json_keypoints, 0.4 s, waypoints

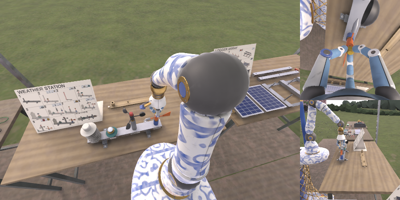R 380 -1 177, 0 0 -100, 98 -21 0, 15, tips 0 -15 147, 13 8 146, -13 8 147. Base. Head -14 50. Camera 15 132 756, 62 -16 -77, -25 -97 0
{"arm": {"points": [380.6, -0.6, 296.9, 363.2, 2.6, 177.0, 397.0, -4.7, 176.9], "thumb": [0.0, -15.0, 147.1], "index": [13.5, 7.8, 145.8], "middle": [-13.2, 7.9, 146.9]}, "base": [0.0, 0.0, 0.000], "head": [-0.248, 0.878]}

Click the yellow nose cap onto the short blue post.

{"arm": {"points": [380.3, -1.1, 284.2, 369.9, 0.8, 164.2, 390.0, -3.6, 164.1], "thumb": [0.0, -4.5, 142.5], "index": [3.3, 1.7, 140.7], "middle": [-1.4, -0.4, 139.9]}, "base": [-0.1, -0.5, 0.000], "head": [-0.245, 0.879]}
